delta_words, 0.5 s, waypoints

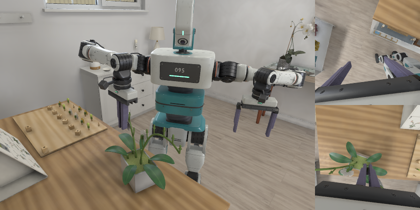R -131 433 708, -3 100 0, -68 -2 73, 9. L 435 495 779, 0 100 0, -97 0 23, 128. Base. Camera 713, 1 43 90, 100 -2 0

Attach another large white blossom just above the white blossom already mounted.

R right 91 up 51 near 50 cw 9 tipright 1 close 9 L right 0 tipaway 0 B500500500
